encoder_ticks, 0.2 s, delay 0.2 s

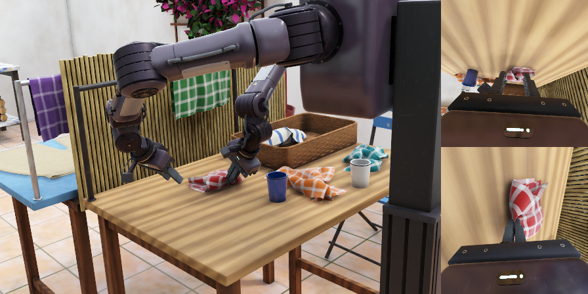R joints 85 9 -128 97 -55 -46 -84, 482 -53 33, 58 -8 -81, 80 -11 59, 2. L joints 80 47 -110 79 -39 34 37, 527 149 91, -4 -67 -74, 100 -5 -1, 39. Torso joints 795. Camera -448 1068 583, 62 -72 -29, -77 -64 -5
3010,2155,591,3153,1423,1526,1090,2,2958,2578,801,2947,1609,2429,2474,39,795

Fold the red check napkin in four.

3004,2152,589,3153,1421,1520,1093,0,2958,2578,801,2947,1609,2429,2474,39,795
